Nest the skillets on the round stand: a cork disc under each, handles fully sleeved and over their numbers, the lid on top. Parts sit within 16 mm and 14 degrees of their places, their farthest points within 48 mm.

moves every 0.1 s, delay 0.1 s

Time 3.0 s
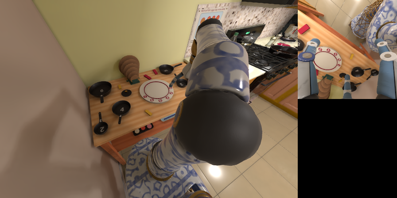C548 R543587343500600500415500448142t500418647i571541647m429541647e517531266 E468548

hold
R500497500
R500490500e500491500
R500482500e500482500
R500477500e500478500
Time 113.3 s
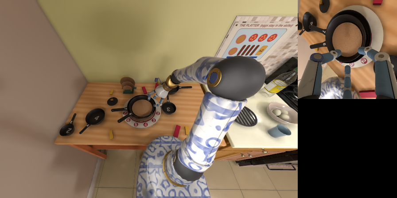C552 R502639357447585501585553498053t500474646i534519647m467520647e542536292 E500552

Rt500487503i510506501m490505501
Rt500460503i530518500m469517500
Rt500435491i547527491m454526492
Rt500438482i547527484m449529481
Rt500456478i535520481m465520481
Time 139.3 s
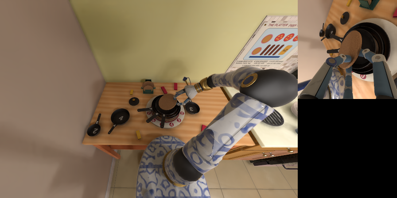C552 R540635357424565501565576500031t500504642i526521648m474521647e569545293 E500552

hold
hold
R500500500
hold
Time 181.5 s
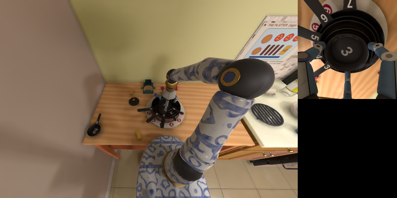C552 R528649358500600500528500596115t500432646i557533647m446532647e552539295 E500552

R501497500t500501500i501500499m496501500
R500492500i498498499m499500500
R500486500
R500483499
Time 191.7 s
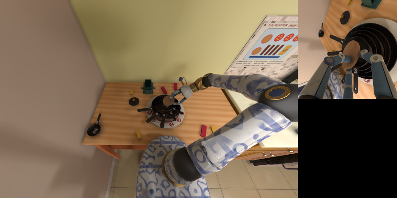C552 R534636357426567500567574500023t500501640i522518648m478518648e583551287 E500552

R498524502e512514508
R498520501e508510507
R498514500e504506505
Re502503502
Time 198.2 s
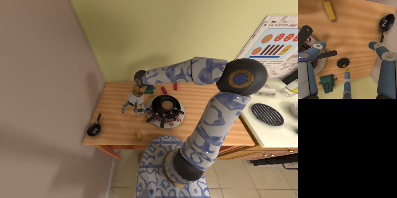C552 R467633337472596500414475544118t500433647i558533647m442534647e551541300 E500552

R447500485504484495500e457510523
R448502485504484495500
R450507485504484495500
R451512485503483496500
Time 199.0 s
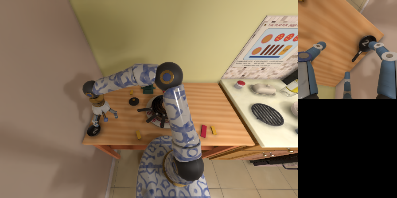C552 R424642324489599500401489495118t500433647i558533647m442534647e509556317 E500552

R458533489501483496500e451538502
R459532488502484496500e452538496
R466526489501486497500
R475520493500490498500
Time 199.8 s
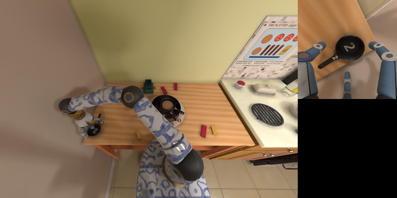C552 R399662317500600500408500461118t500433647i558533647m442534647e479580316 E500552

hold
hold
hold
R500504497500499500500t500506500i497498500m504498500
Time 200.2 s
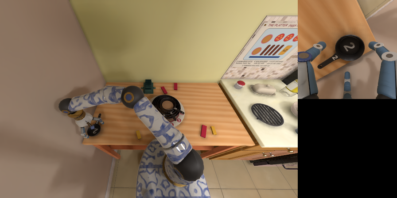C552 R399662317500600500408500461118t500433647i558533647m442534647e479580316 E500552

R501510494
R501514493500499500500m504498500
R501515494i497498500m504498500
R500513497i497498500m504498500
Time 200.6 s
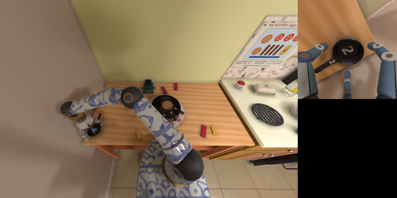C552 R399666315500600500409500459110t500438647i556532647m445532647e479581316 E500552

R500510499i497498500m504498500
Rt500502500i497498500m504498500
Rt500503500i497498500m504498500
Rt500503500i497498500m504497500
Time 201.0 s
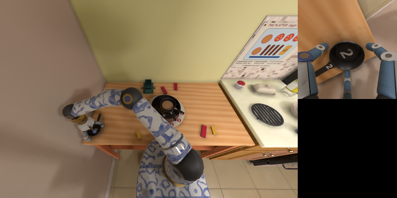C552 R399670314500600500409500459103t500440647i552530647m450529647e478583317 E500552

Rt500503500i496498500m504497500
Rt500503500m504497500
Rt500503500i496498500m504498500
Rt500503500i496498500m504498500
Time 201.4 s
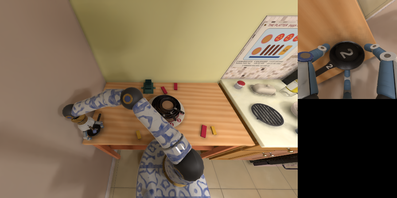C552 R399670314500600500409500459094t500443647i548528647m455526647e478583317 E500552

Rt500503500i496498500m504498500
Rt500503500i496498500m504498500
Rt500503500i496498500m501500500
Rt500504500i500500499m499500500
Rt500500499i499500500m501499500
Rt500507499i489494498m512493498
R500495500t500515498i478487496m523487495
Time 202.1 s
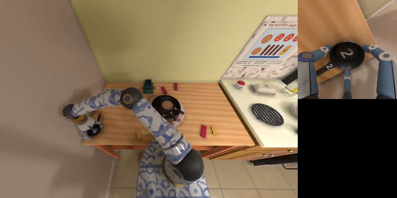C552 R399670314500600500409500459086t500448647i545526647m457525647e478583317 E500552

R501489501t500522497i472484493m528484492
R508480503500503500500
R516474505500507500500
R527470508500512500500
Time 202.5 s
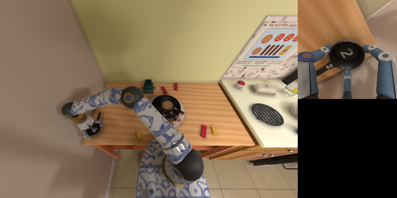C552 R401666315500600500408500461081t500449647i542524646m460523646e480580317 E500552

R535469511500516500500e534470507
R539469513500517500500
R541469514499517499500
R541471514499518499500
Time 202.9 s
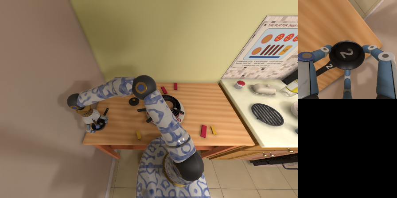C552 R414653319499600501402499481081t500449647i542524646m460523646e494567319 E500552

R542475514500518499500
R543480514500518499500
R544484515500518499500
R546490516500518499500e536481491
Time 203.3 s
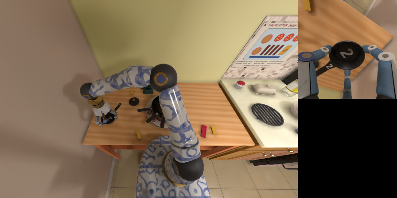C552 R432643326499600500400499508081t500449647i542524646m460523646e510554316 E500552

R547494516499517500500
R548497516499517500500
R548498516500518499500
R548498516500518499500
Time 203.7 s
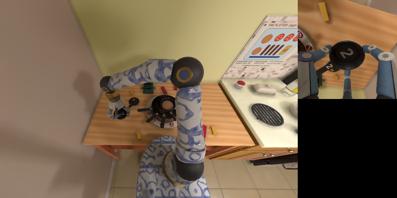C552 R452640333499600500406499534081t500449647i542524646m460523646e526546310 E500552

R548499516500517499500
R549499517500517499500
R548499516500517499500e520492484
R548499516500518499500
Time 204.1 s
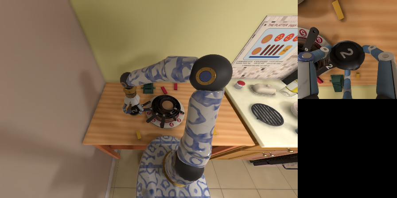C552 R473640340499600500418499558081t500449647i542524646m460523646e536540301 E500552

R548499516500518499500
R548499516500517499500
R548499516500517499500
R548499516500517499500
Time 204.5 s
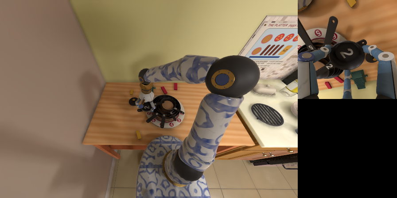C552 R494640347499600500437499577081t500449647i542524646m460523646e543537294 E500552

R548499516500517499500
R548498516500518500500e514502497
R547498516500517500500
R539499513500514499500
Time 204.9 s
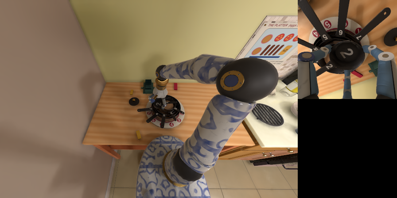C552 R515640354499600500460500591081t500449647i542524646m460523646e549537291 E500552

R528499510500510499500
R515499505500506499500
R505499502
hold
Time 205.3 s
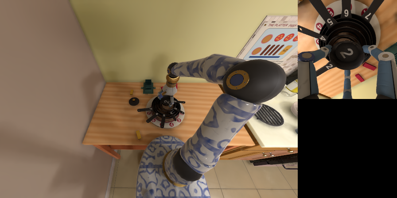C552 R528640359499600500475500597081t500449647i542524646m460523646e552537291 E500552

R500498500
hold
hold
hold
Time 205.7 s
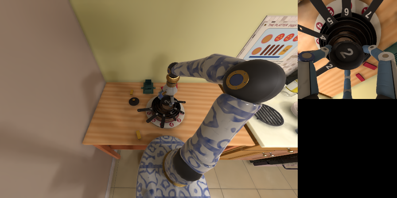C552 R529640359500600500475500597081t500449647i542524646m460523646e552537291 E500552

R501505498
R503510497500499500500
R503512497
R502512497500499499500
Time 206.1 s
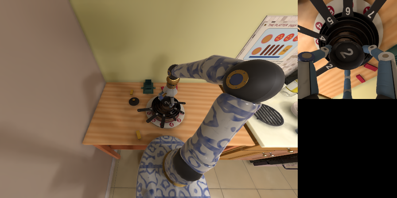C552 R529643358500600500474500597081t500449647i542524646m460523646e553538292 E500552

R501509499
R500506500
hold
R500500499
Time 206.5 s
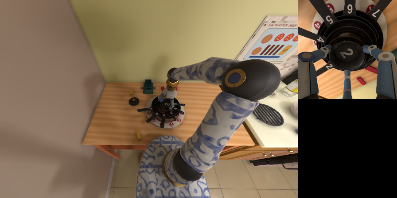C552 R530647358500600500473500596081t500449647i542524646m460523646e553539294 E500552

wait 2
R500500500500500500500t500515498i481488496m520488495
Rt500505499i493496499m507496499
R500499500t500499500i501500500m499500500
R500498500t500499500i501501500m499501500
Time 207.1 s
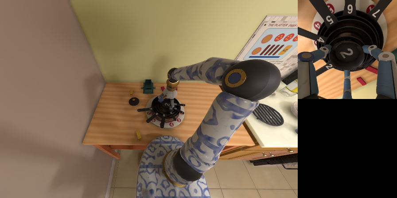C552 R530647358500600500474500596083t500448646i542524646m459523646e554539294 E500552

Rt500499500i502501500m499501500
R500498500t500499500i502501500m499501500
R500498500t500496500i506504500m495503500
R500498500t500495500i507504500m494504500
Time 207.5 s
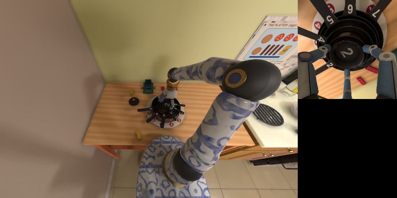C552 R530647358500600500474500596088t500445646i544526646m456525647e553539294 E500552

R500498500t500497500
R500497500t500501500i502501500m498502500
R500492500
R500486500i499499500
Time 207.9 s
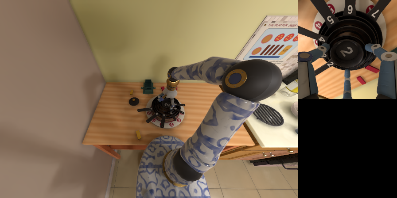C552 R530645358500600500473500596098t500443647i550529646m451529647e553538293 E500552

R500483499
R500484500
R500490500
hold
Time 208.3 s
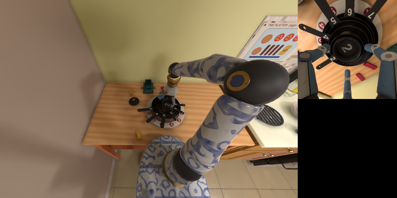C552 R530639358500600500474500596097t500444647i549528646m451529647e551536289 E500552

hold
hold
R512495492500505500500t500505500i495497500m504497500
R524489485500510500500t500510500i490494500m509494500
R530485480500512500500t500502500i496497500m504498500
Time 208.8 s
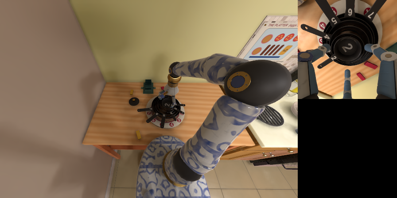C552 R532638356500600500476500597095t500445647i548528646m452528647e550535287 E500552

R529486481500514500500t500509499i487492499m513493499
R518492488500521500500t500503500i497498500m503499500
R506497496499529500500t500504500m503498500
R501500500499537500500
